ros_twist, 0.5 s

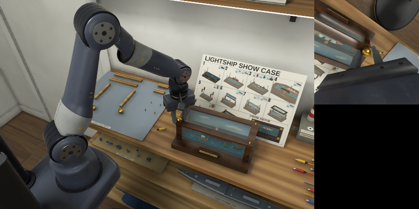R 420 -218 143, 0 0 -100, -74 68 0, 33. Base. Camera -258 -539 877, 64 40 -66, 48 -88 -6

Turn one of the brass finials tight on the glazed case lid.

twist: {linear: {x: 0.000, y: -0.001, z: 0.000}, angular: {x: 0.00, y: 0.01, z: 2.17}}
gripper: {position: 0.033}
cmd_vel: {linear: {x: 0.000, y: 0.000}, angular: {z: 0.000}}
